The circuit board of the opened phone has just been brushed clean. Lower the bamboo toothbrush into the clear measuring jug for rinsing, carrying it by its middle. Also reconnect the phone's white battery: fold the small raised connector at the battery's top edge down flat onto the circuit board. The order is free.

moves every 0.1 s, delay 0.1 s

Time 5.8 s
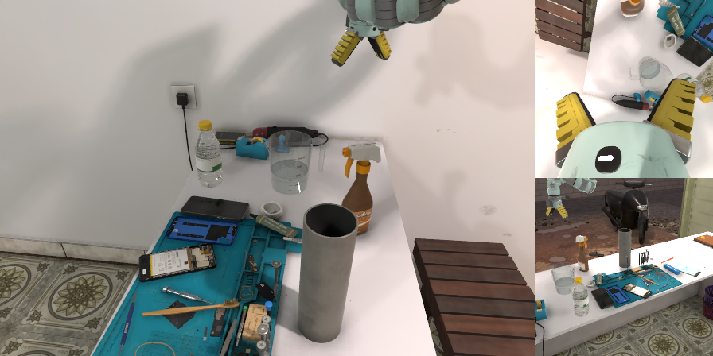C533 R552565477501600500407501462087e534518441

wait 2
R499500501501499500500
R498500503502497500500
R496500505503495499500e500504498
R494500507504494499500e501507498
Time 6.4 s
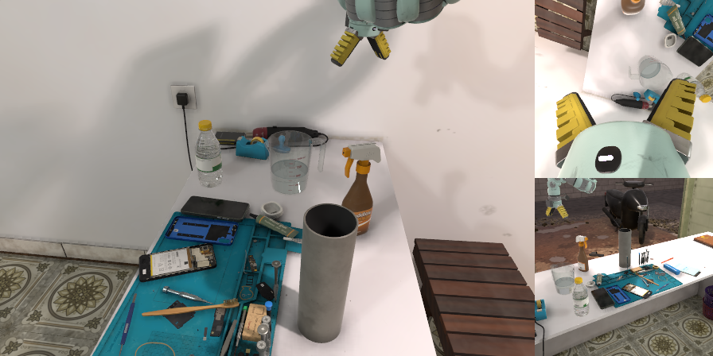C533 R551565477501600501408501460087e534518440

R491499508505492499500e501508497
R489499510506490498500e501508496
R487499511507487498500e501509496
R485500511507485498500e502511495
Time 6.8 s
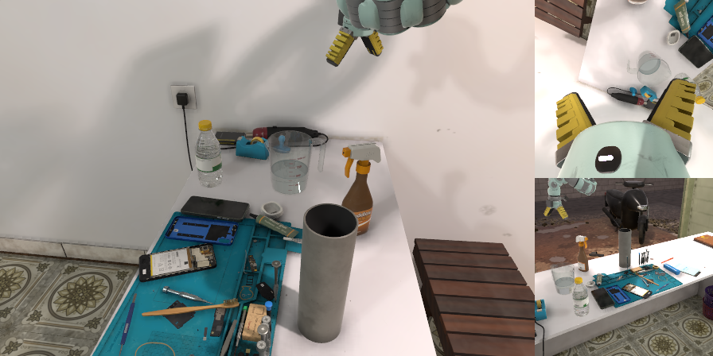C533 R548564481503600508413506450087e535521439

R481500510508483498500e503512495
R479500510508482497500e504513494
R476501508508480497500e505514495
R474502506508478497500e506515495
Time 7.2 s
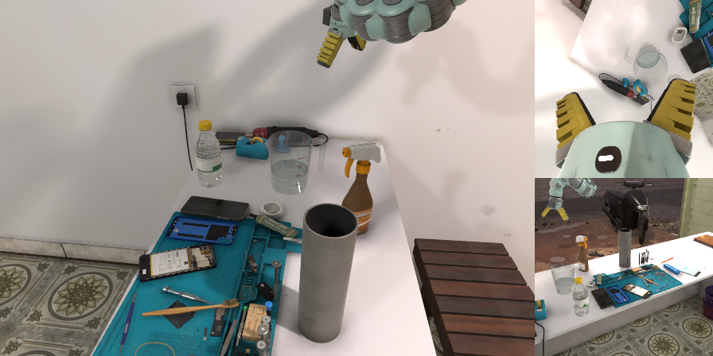C533 R541564485503598519428516433087e536526437

R473503503508476496500e507515495
R472505499507475495500e508515497
R471507496506474495500e510515498
R472510492505474495500e511514499
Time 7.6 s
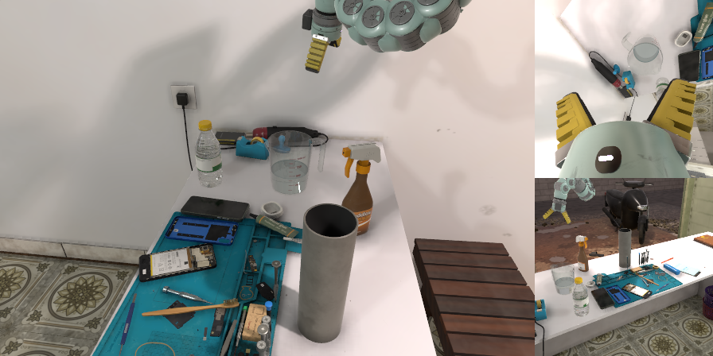C533 R531566487501596529451526417087e538532436

R474513489504473494500e512514500
R477515486503472493500e512513502
R480516483502472492500e513512505
R483517481501473491500e513510506
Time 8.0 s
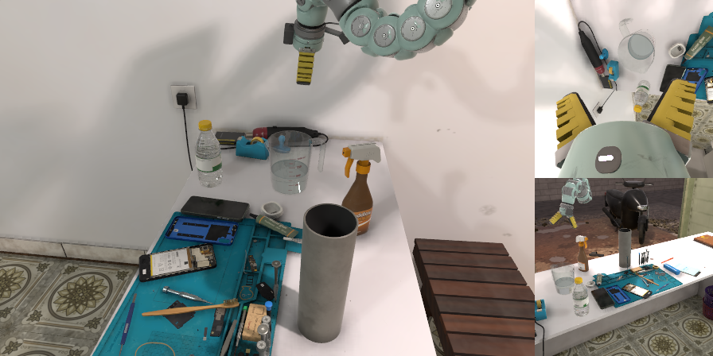C533 R518571483497594535494535406087e543538436

R487518481500473491500e512507508
R485512483500472493500e509503512
R481503486500471495500e505498516
R479496487499471496500e501494519
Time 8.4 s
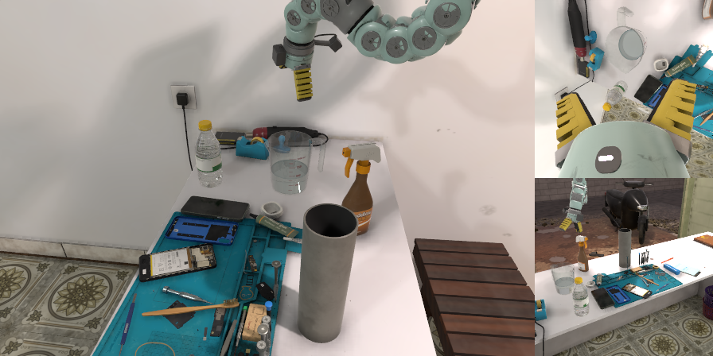C533 R513577476496594534530533411087e548541439

R481495486499472496500e499492519
R485496485499473495500e499490518
R489497484498474494500e499489517
R493496485498475493500e498488516
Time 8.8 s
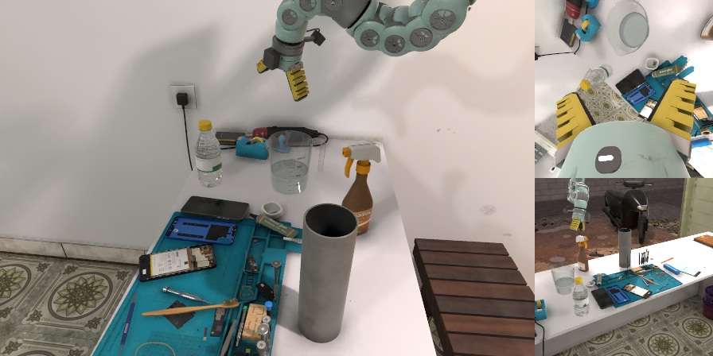C533 R504576470489595529569529433087e548538447

R497496485498477493500e498487514
R499496486498478493500e498487513
R500496487498480493500e497486512
R502496488498482493500e496487510
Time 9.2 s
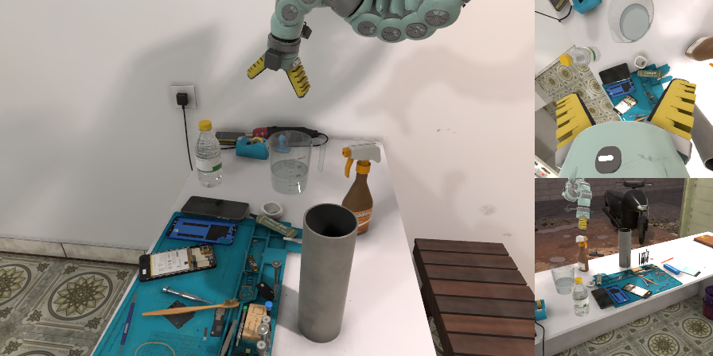C533 R502575464489597523590519460087e547532453

R503495490499484493500e496487508
R504496491499486493500e497488507
R504496492499488494500e497487507
R505497493498490495500e498489506
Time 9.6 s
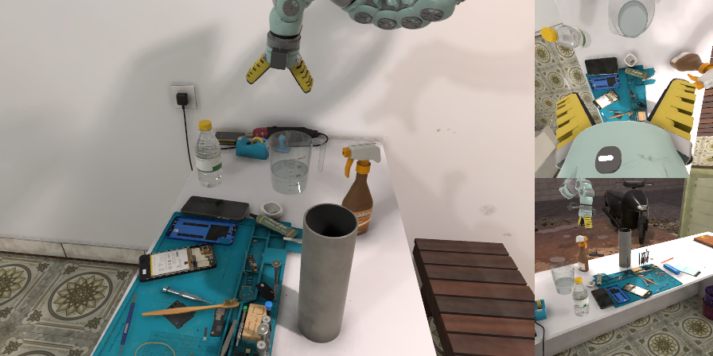C533 R503573460494598519598509483087e545527457

R505497494498491495500e498491504
R504497495499493496500e498493503
R503497496499494497500e498495502
R503499497500496497500e499496501
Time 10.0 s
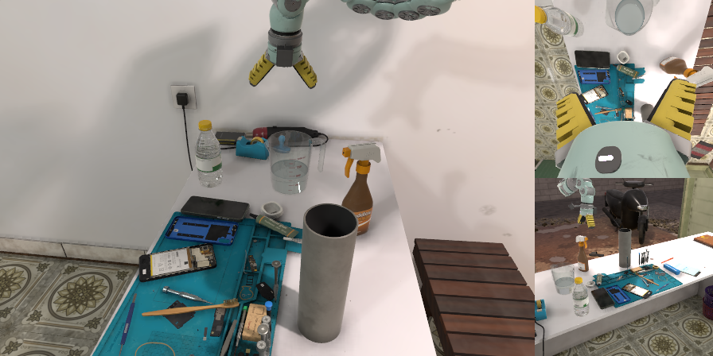C533 R505571457498599516600503496087e545523458

R502499499500498498500
R501500499
hold
hold
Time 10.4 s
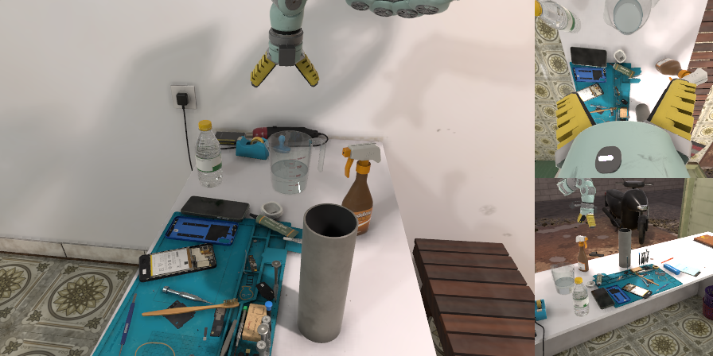C533 R506571456500599516600500500087e544522459

R496501496500496500460
R491503491501491501460
R482505482501483502460
R474507475502476502460
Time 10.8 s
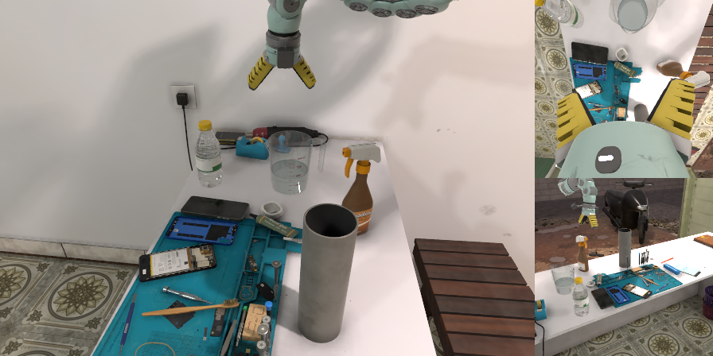C533 R503572454498599517600501509083e543522458

R467508469503471503460
R465509466503468503460
R463510465503467504460e479508472
R463509465503466504460e480509471
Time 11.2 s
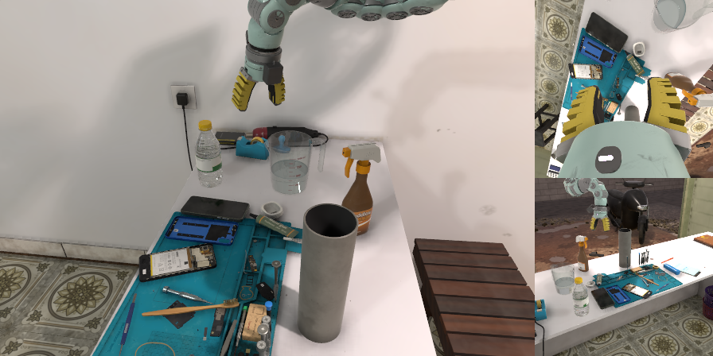C533 R489575441488598517587503549054e534524450

R464509465503466504460e480506471
R464509466503466503460
R462508465503466504500
R463508465503467504500
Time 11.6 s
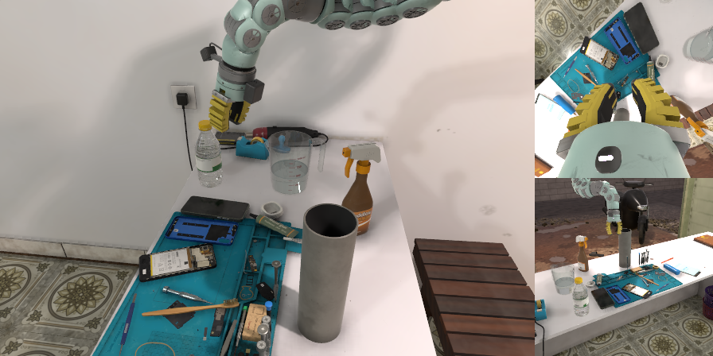C533 R476579429478597513559502580023e525526437

R466508467503469504500
R469507470502472504500
R477505478501479503500
R486503486501486502500
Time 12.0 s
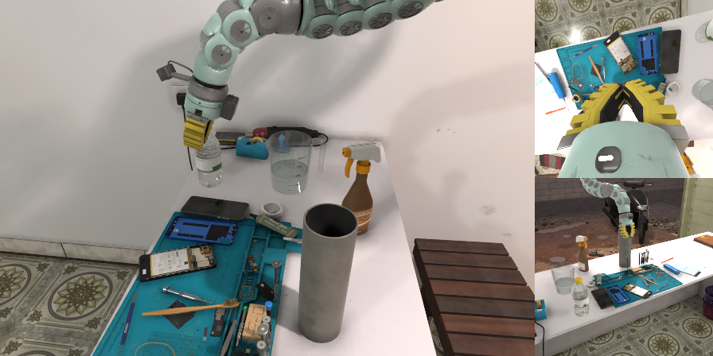C533 R461584415470595504515501599000e517527422

hold
R498500498
R498499500500500501500
hold
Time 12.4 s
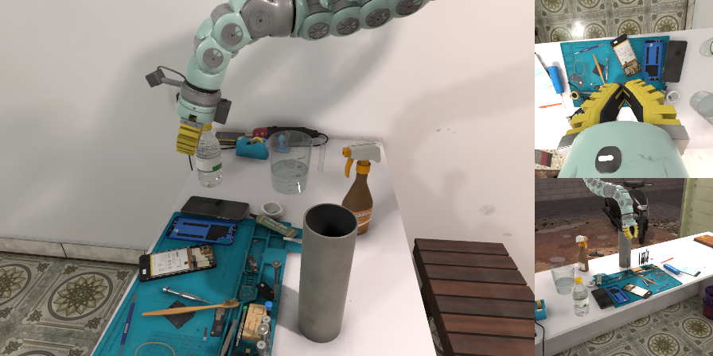C533 R458584413468595502507500600000e514526418

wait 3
R500501500
R500504500e501504500
R500509500e500509500
R501514500e501514501
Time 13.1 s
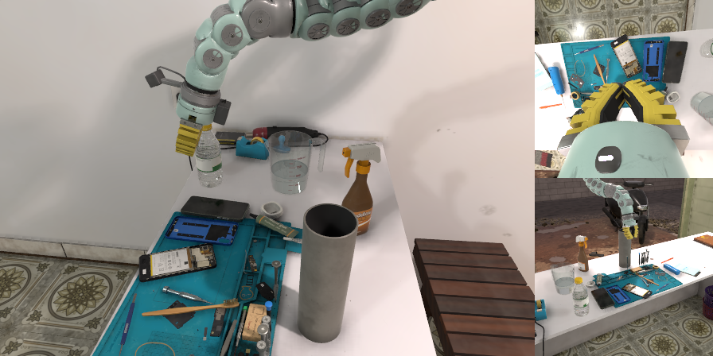C533 R458585413468595502507500600000e514527418

R500518500e500517499
R500523500e500521499
R500526499e500523498
R500524500e500521498
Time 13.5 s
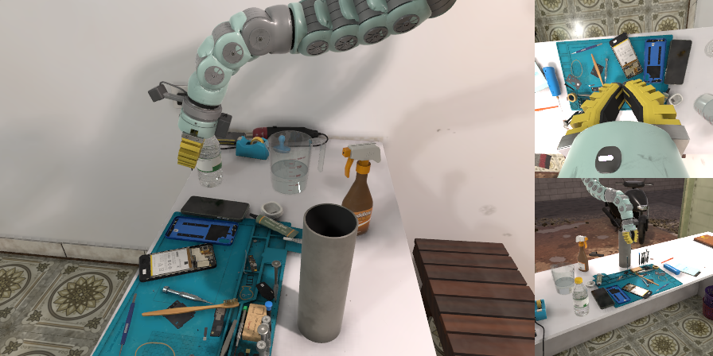C533 R458592413468595502507500600000e514534418

R500522501e500521500
R500519501e500521501
R500522501e500522500
R500523500e500523500
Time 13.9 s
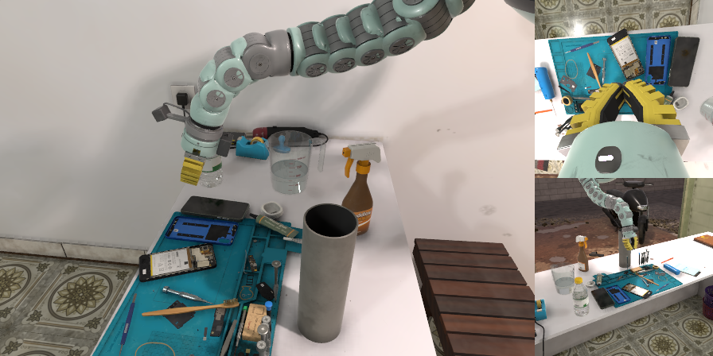C533 R458602413468595502507500600000e514543417

R501523500e501524500
R500522500e501523500
R500524500e500524500
R500524499e500524500
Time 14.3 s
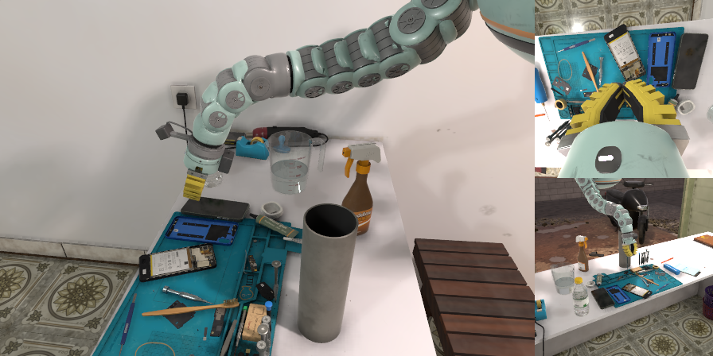C533 R458610413468595502507500600000e514552417

R500522499e500522500
R500518501e500518500
R500519500e501519500
R501522500e500523501
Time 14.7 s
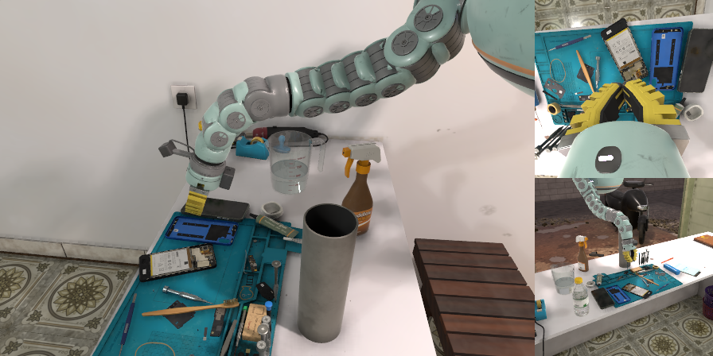C533 R458620413468595502507500600000e514561417

R500522500e500523500
R500523500e500523500
R500522500e500523500
R500523499e500524500
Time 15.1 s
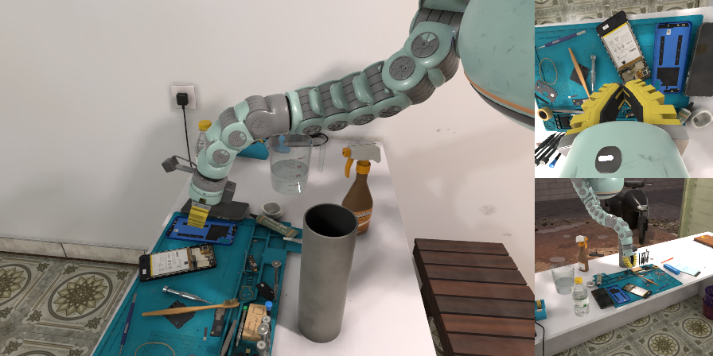C533 R458630413468595502507500600000e514571417

R499523500e500524500
R500524500e500524500
R500523501e500524500
R500521500e501523501
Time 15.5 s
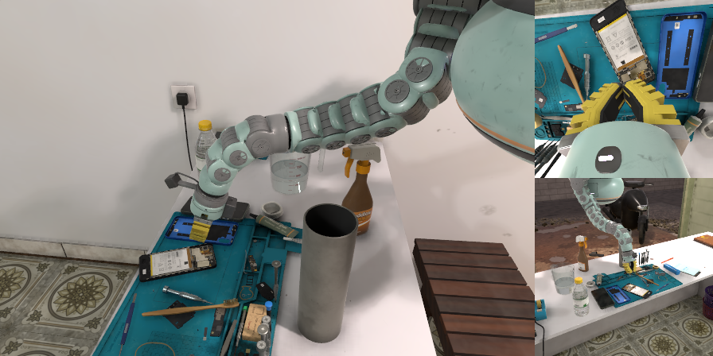C533 R458640413468595502507500600000e514581417

R500517500e501521502
R500512500e500515502
R500507499e500508500
R499502500
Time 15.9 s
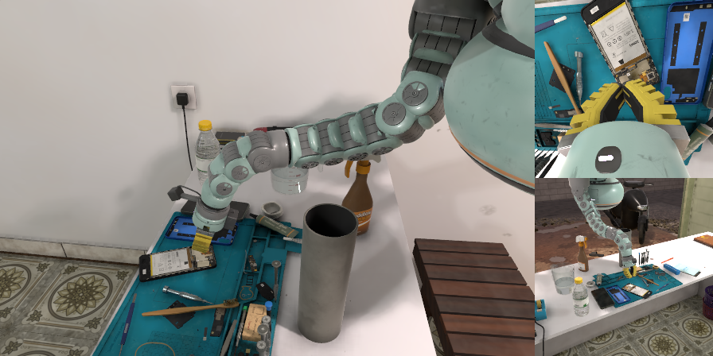C533 R458647413468595502507500600000e514589418

hold
hold
hold
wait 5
R495503498500500504500
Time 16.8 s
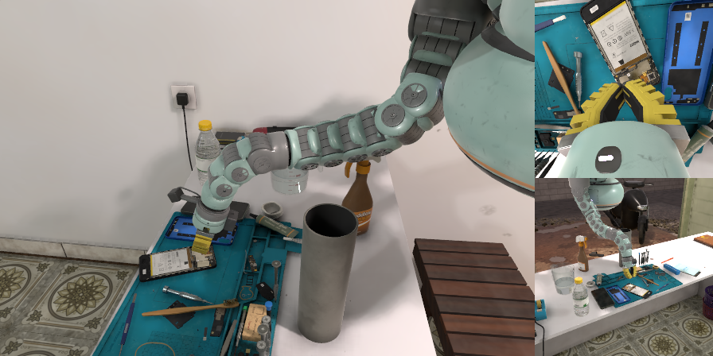C533 R458648413468595502507500600000e514590418

R489506495501500508500
R483510492501500512500
R479513491501501516500e502513486
R480515492501501516500e501514486
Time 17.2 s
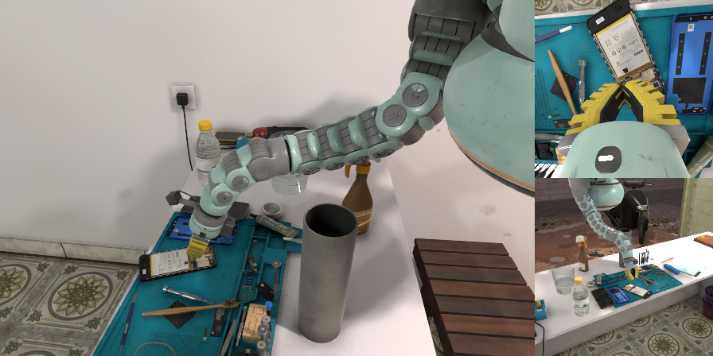C533 R454650411459591503506500600000e515591415

R486518494501500513500e500511487
R495515497500500508500
R504512500
R508508502500500501500
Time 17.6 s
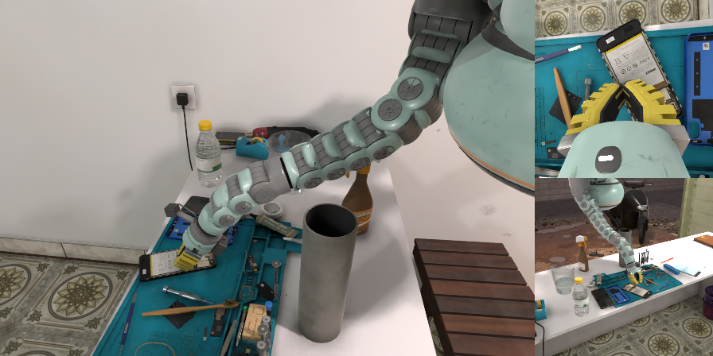C533 R448656408444582504507500600000e514595410

R507505502
R505504502
R505506502
R504506501
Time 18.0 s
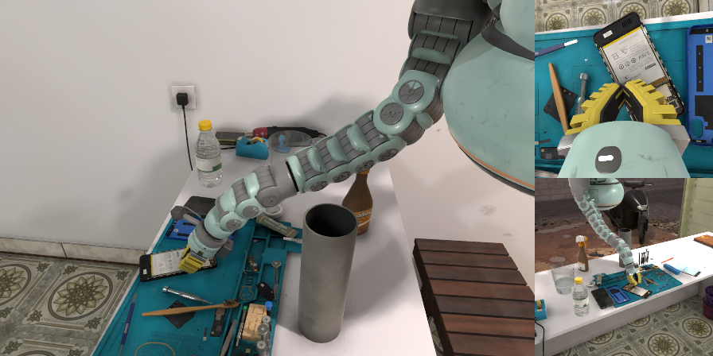C533 R450658409442582504507500600000e517598412

R503506501
R502505501
R502505501
hold
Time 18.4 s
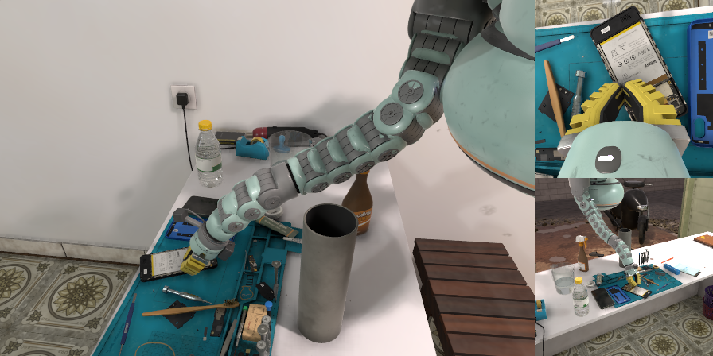C533 R451660409442582504507500600000e518599411

hold
R502497501
R502491501500501498500
R501486501500501492500
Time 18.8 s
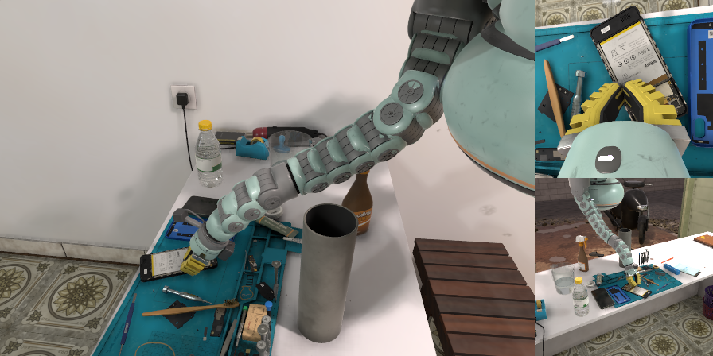C533 R451660409443582504507500600000e518599412

R497482499499501486500
R497483499498502482500
R499486499498502481500
R498488499499502484500e466463488
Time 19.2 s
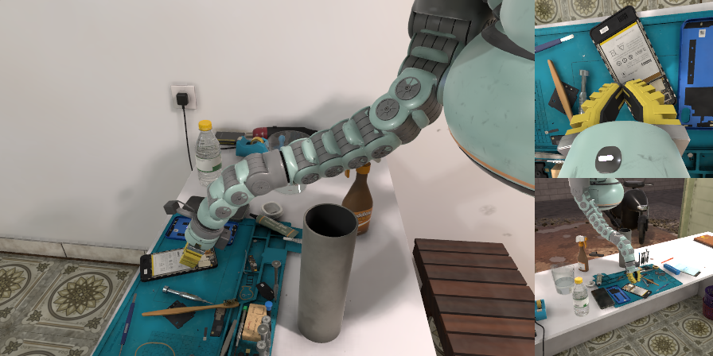C533 R451654409458590504509500600000e512592411

R498490500499501489500e472467493
R500494500500500494500e483480496
Re494492498
hold
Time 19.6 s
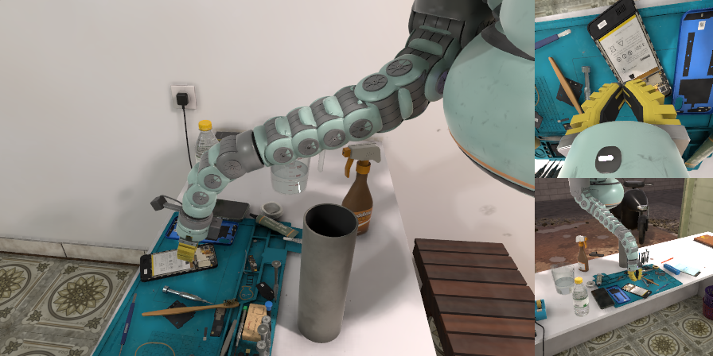C533 R451650409473596503511500599000e501579408

R500500501
hold
R500500499
R502502497499500499500
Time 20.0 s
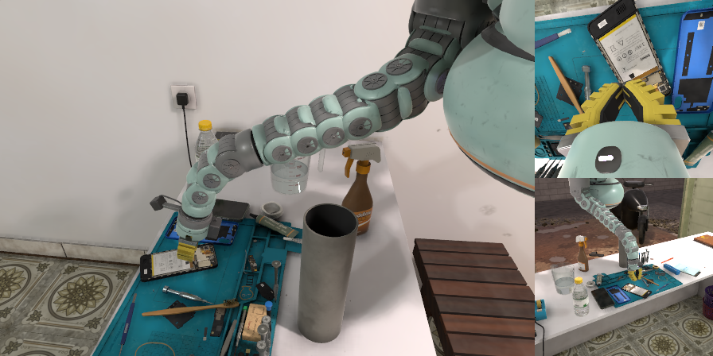C533 R451650409474596503510500599000e501579408

R504505493499501498500
R505507490498502498500e496497496
R506507486498502498500e496496494
R508507484498501497500e495495495
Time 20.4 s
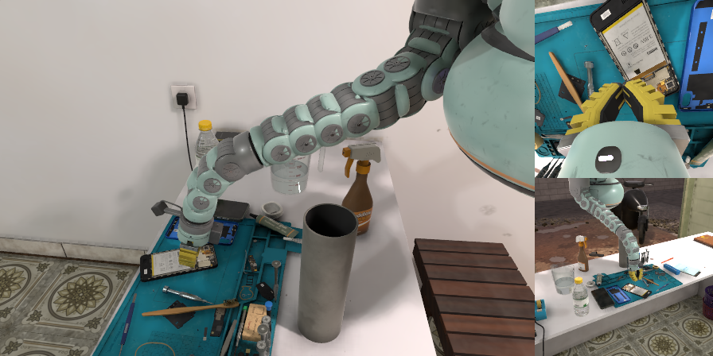C533 R452652406476597502512501599000e500579407

R509506481498501497500e495494494
R509505480497500498500e496493493
R511504481e496491493
R511501482499499499500e496489494
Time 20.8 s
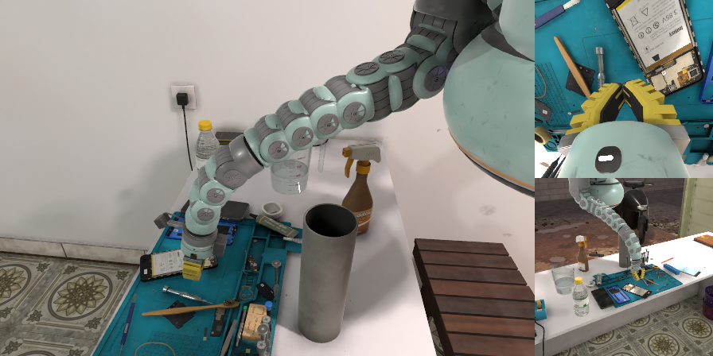C533 R456655398480598498513504599000e498577404

R509497484500498500500e497488496
R511498487500497500500e498489497
R511496491500496500500e499488499
R510496495501495500500e500489499
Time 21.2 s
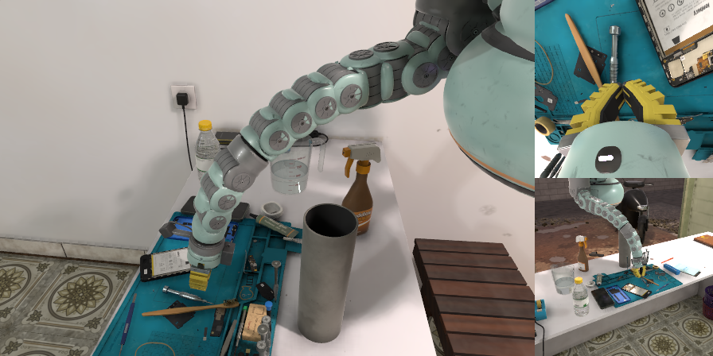C533 R460654391479598498510505599000e497572402

R510496499502495501500e501490500
R510497501502496501500e502491501
R508497504502496501500e501492501
R507499505502497501500e502494500
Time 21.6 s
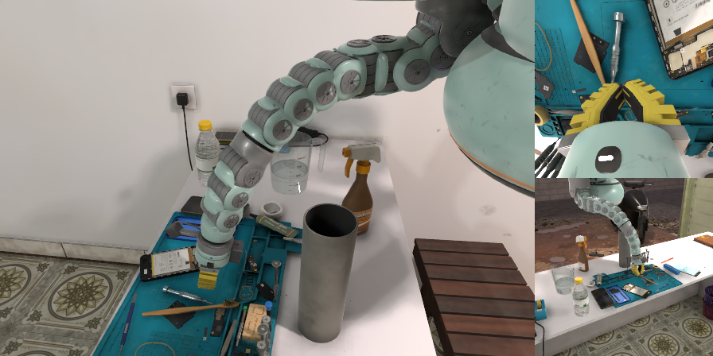C533 R465652391478598499503502600000e497567402

R506499503501497501500e501497502
R503499503
hold
R501499500501500500500
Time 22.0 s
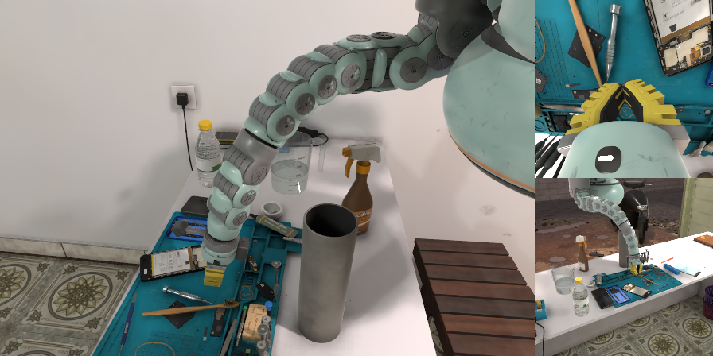C533 R467652392477597499500501600000e498565402

R500500500
hold
hold
R502506500
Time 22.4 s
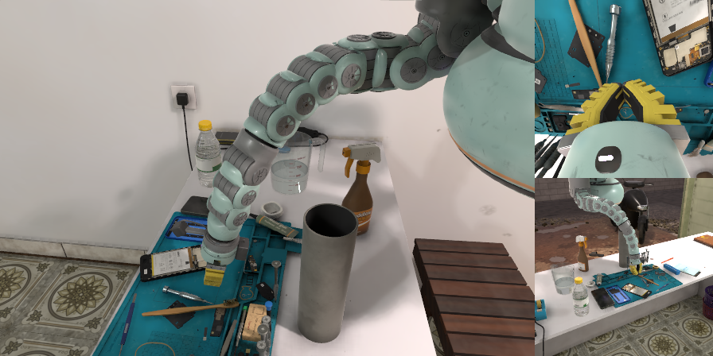C533 R467652392477597500500500600000e498565402

R503512499500500501500
R504518498499500501500
R503520497499500501500
R502516495
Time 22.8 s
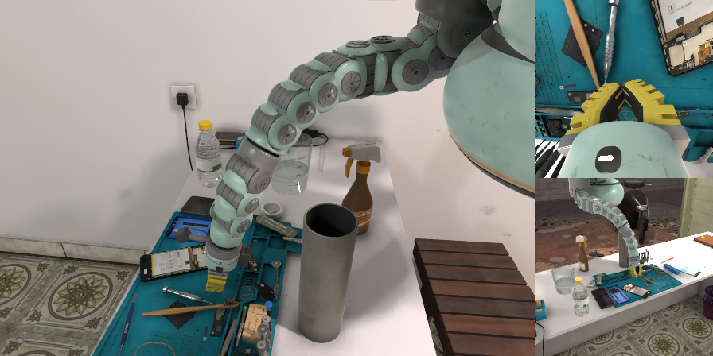C533 R468657392477597500500500600000e499570402

R500508492
R500503491
R499500489
R499500489
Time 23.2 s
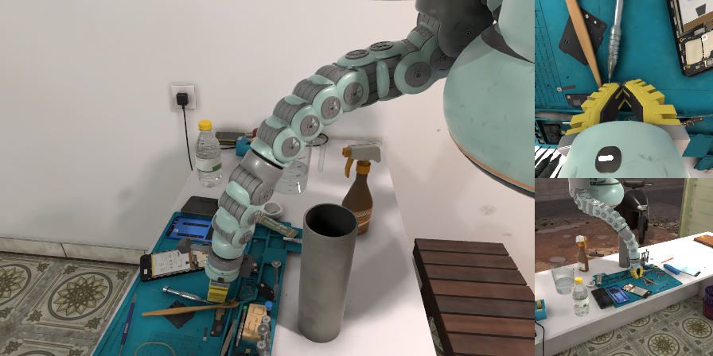C533 R468661388476597499500501600000e501576401

R500501489
R500501489
R500500488
R501495491
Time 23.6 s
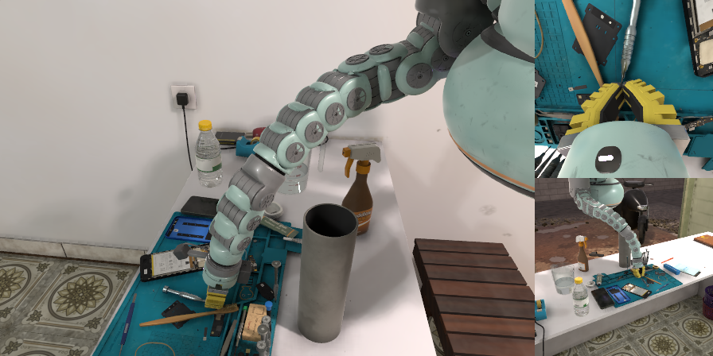C533 R468660384476597499500501600000e502578399

R500488495500500500515
R498479498500500501500
R497472498500501502500
R492463493500501505500
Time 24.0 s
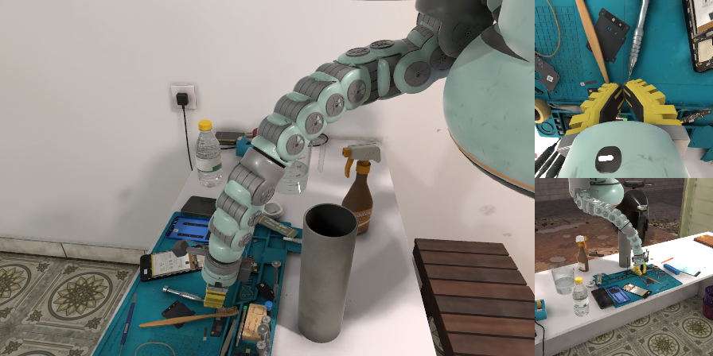C533 R467654382475597499500501600006e501572397

R489457488500502507500e504465493
R488457486500502507500e508474499
R490461488500502506500e508480500
R492471490500501505500
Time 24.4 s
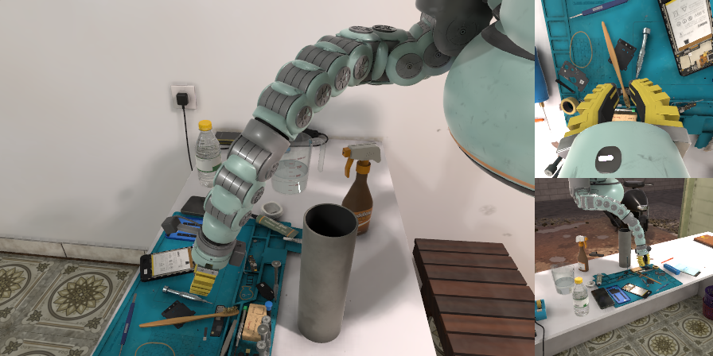C533 R463637378466594500502500600017e502558394

R495482494500501503500
R498492497
hold
hold
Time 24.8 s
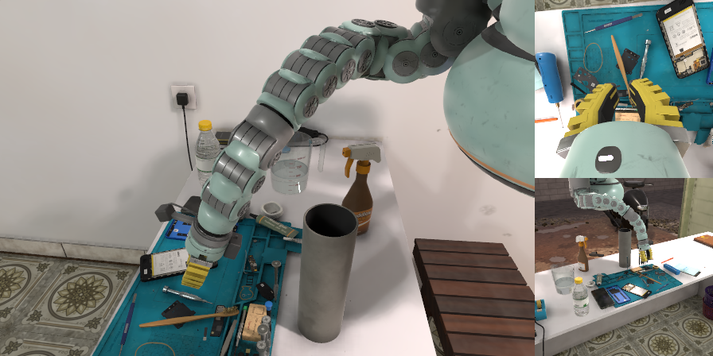C533 R461631375463593501503500600017e504553393

hold
R500502500
R500508500e500507499
R500515499e500515499
R501523499e500523500
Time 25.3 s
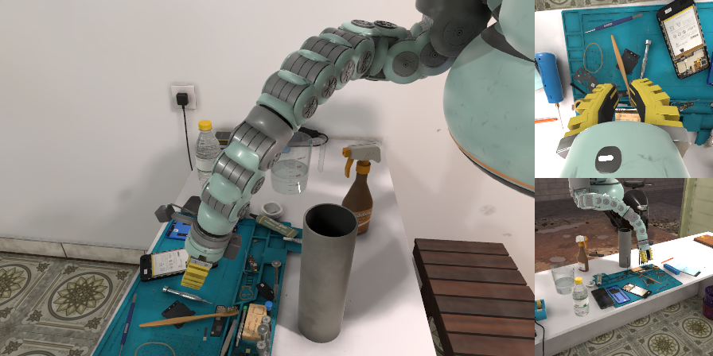C533 R461632375463593501503501600017e504554393

R500526500e499525500
R500524500e499523500
R500518500e500518499
R500518500e501518500
